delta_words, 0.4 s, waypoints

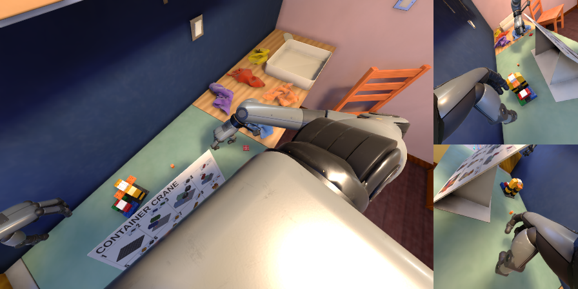R 29 633 371, -2 100 1, -95 -2 -32, 27, tips 17 17 108, 27 76 109, 6 44 75, -13 40 67. L -455 488 30, 3 100 0, -44 1 -90, 50, tips 17 -13 124, 27 -80 124, 6 -80 125, -13 -40 67. Base. Camera 737, 0 86 51, 100 0 0

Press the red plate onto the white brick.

R right 123 down 56 away 48 cw 28 open 1t500500500i500500500m500500499r500500500 L right 0 open 1t500500499i500500500m500500500r500500500 B500500500
